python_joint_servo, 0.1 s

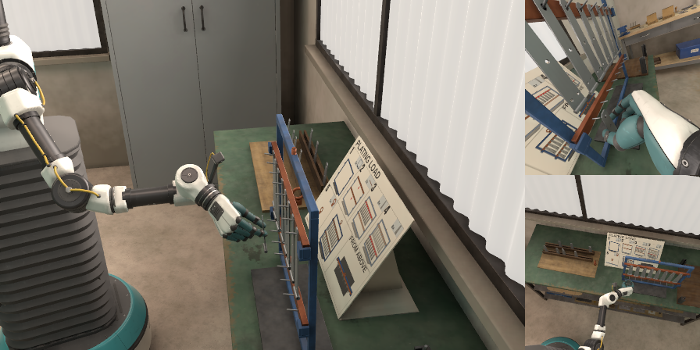R joints 19 42 70 -16 -51 135, 536 -683 912, 80 -25 -54, -29 -96 2, 10, tips 16 29 124, 16 64 125, 6 43 68, -10 42 60, -22 40 55. Torso joints 315. Base. Camera 143 -1695 1681, 32 81 -49, 92 -38 -3
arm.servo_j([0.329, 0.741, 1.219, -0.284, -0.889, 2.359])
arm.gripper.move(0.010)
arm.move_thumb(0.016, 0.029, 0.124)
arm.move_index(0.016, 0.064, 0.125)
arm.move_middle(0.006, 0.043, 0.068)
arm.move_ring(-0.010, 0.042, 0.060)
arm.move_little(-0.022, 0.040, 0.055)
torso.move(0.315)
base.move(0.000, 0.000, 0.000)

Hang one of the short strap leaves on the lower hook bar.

arm.servo_j([0.329, 0.742, 1.220, -0.284, -0.890, 2.359])
arm.gripper.move(0.000)
arm.move_thumb(0.015, 0.033, 0.123)
arm.move_index(0.015, 0.061, 0.124)
arm.move_ring(-0.010, 0.041, 0.060)
arm.move_little(-0.021, 0.040, 0.055)
